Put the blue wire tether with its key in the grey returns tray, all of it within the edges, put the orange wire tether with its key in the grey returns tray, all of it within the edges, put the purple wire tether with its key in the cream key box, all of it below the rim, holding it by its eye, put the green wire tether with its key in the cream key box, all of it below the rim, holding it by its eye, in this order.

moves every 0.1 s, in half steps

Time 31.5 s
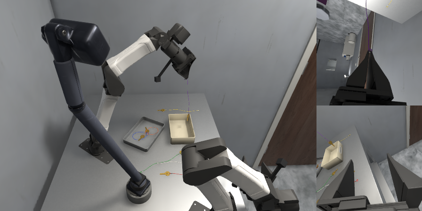C538 R595673381513534593597517481075 L535633467561576521472496596003

L491598448478494528500
L517588432486492516500
L535580417496492504500
L547576419502492492500
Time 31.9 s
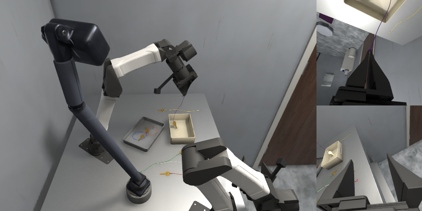C538 R595673381513534593597517481075 L534649455549586514473500596003

L551594439504492488500
L553610459504494484500
L546622481
L538628497504498484500
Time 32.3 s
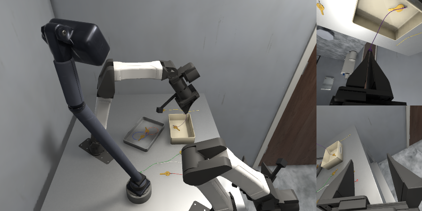C538 R595673381513534593597517480075 L536669446547587514472500596003

L526624516504502484500
L515620534504506484500
L503616544504506486500
L495610546502506490500
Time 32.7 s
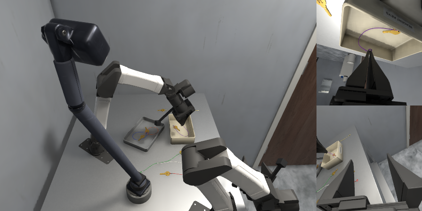C538 R595673381513534593597517481075 L533687449546588514472500596003

L495590534502504494500
L498570522500504498500
L502542510
hold
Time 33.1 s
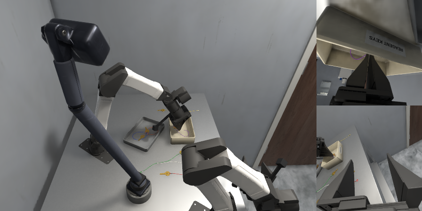C538 R595673381513534593597517481075 L531701453545588513472500596003

hold
hold
hold
L506502500500502498516
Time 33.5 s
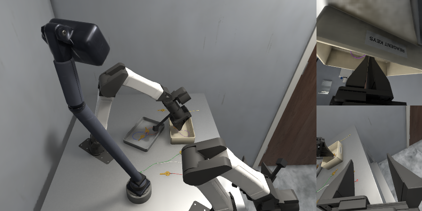C538 R595673381513534593597517481075 L531701453546588513472500596005

L504502500
hold
hold
L500498498500502500500
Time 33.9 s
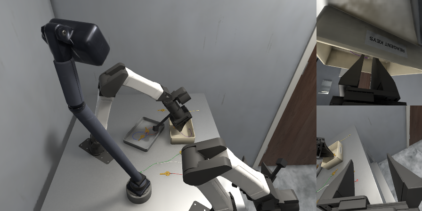C538 R595673381513534593597517481075 L531701453546588513472500596019

L488480492498498504500
L470456479498496510500
L449428461498494510500
L429414439498492512500
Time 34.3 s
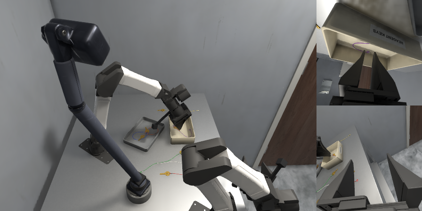C538 R595673381513534593597517481075 L529694451546588514472500596019

L411424416
L400446400498490514500
L390472388498490516500
L388488384498488518500
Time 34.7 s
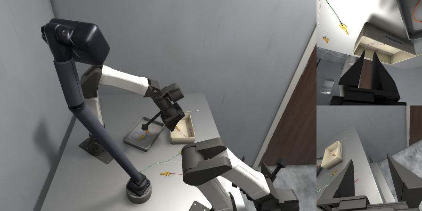C538 R595673381513534593597517481075 L517684436544589513473500596019

L388498384500488518500
L390502388500486516500
L392504392500484514500
L400508394500484512500
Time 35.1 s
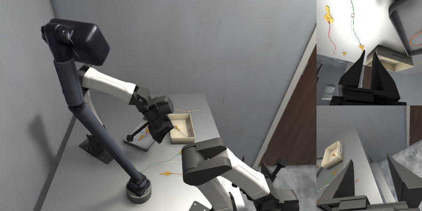C538 R595673381513534593597517481075 L502684417539591512474499596019

L412516394498486510500
L426530397498488506500
L442552407496490502500
L457570419496492500500
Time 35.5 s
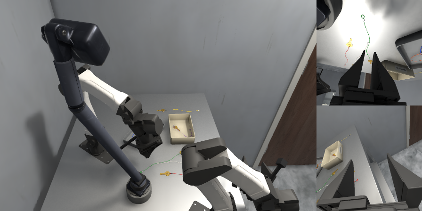C538 R595673381513534593597517481075 L490689401535593511475498597019

L467574441498494500500
L479566458500498500500
L490544474500498498500
hold
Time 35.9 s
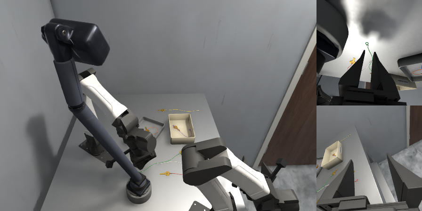C538 R595673381513534593597517481075 L485698395532594511476497597019

hold
hold
L514508498
L518516496498498496500
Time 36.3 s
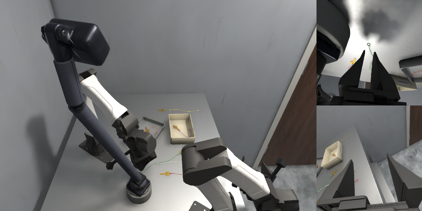C538 R595673381513534593597517481075 L485699395533594511475498597019

L522522496
L522524496498500496500
L518522496
L512518496500502498500
